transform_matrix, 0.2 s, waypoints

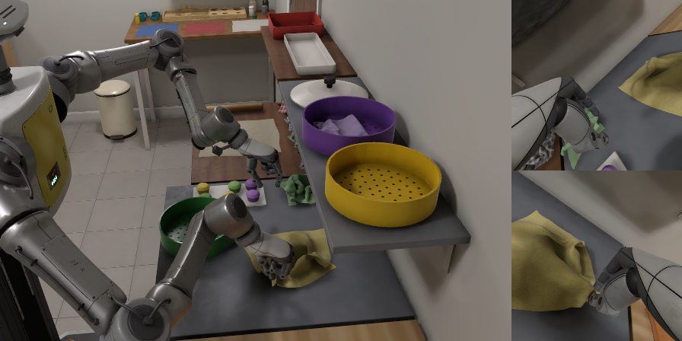R 629 -138 42, 0 0 -100, 99 -14 0, 0, tips 17 42 132, 18 59 134, 7 48 67, -11 46 60. L 646 185 102, 16 -5 -99, -95 26 -17, 21, tips 14 -25 134, 16 -77 136, 7 -47 80, -11 -43 71. Base. Camera 524 -1027 919, 6 84 -54, 100 -9 -3
right matrix: 0.139 0.990 -0.002 0.629 0.990 -0.139 0.000 -0.138 0.000 -0.002 -1.000 0.042; gripper: 0.000; thumb: 0.017 0.042 0.132; index: 0.018 0.059 0.134; middle: 0.007 0.048 0.067; ring: -0.011 0.046 0.060
left matrix: -0.260 -0.951 0.165 0.646 -0.966 0.256 -0.045 0.185 0.001 -0.171 -0.985 0.102; gripper: 0.021; thumb: 0.014 -0.025 0.134; index: 0.016 -0.077 0.136; middle: 0.007 -0.047 0.080; ring: -0.011 -0.043 0.071
base: 0.000 0.000 0.000

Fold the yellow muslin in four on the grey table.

right matrix: 0.138 0.990 -0.002 0.629 0.990 -0.138 0.000 -0.136 0.000 -0.002 -1.000 0.042; thumb: 0.017 0.050 0.129; index: 0.019 0.051 0.131; middle: 0.007 0.048 0.068
left matrix: -0.259 -0.950 0.175 0.646 -0.966 0.255 -0.047 0.185 0.001 -0.181 -0.983 0.102; index: 0.016 -0.076 0.136; middle: 0.007 -0.047 0.079; ring: -0.011 -0.043 0.072
base: 0.001 0.000 0.000
